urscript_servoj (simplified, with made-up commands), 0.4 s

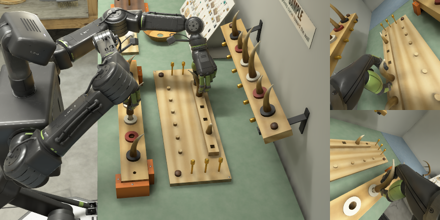R joints 127 -16 -97 89 112 -112 155, 329 83 125, 0 -5 -100, 53 -85 5, 11, tips 12 33 124, 23 60 125, 6 58 125, -10 43 56, -22 42 51. L joints 100 39 -98 58 129 -73 -60, 595 223 67, 0 0 -100, -26 96 0, 38, tips 15 -21 124, 24 -73 125, 6 -73 125, -10 -40 66, -22 -39 59. Torso joints 299. Base. Camera 305 -970 1089, 10 72 -69, 99 -12 2
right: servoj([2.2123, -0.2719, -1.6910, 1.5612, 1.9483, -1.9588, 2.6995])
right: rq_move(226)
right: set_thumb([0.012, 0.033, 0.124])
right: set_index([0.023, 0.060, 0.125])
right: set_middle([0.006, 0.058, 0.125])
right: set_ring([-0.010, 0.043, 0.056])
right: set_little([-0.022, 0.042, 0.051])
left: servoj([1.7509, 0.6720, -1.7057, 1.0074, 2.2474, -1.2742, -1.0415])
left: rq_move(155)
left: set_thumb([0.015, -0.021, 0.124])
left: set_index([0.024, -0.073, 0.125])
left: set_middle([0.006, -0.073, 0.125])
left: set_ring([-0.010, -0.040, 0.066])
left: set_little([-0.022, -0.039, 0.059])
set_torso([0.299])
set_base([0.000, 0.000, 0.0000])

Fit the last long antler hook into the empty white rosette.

right: servoj([2.1983, -0.2742, -1.7031, 1.5771, 1.9408, -1.9434, 2.7163])
right: rq_move(254)
right: set_thumb([0.016, 0.056, 0.115])
right: set_index([0.021, 0.046, 0.119])
right: set_middle([0.006, 0.048, 0.120])
right: set_ring([-0.010, 0.044, 0.056])
right: set_little([-0.021, 0.042, 0.051])
left: rq_move(154)
left: set_index([0.024, -0.074, 0.125])
left: set_middle([0.006, -0.074, 0.125])
left: set_little([-0.021, -0.040, 0.059])
set_base([0.000, 0.000, 0.0003])
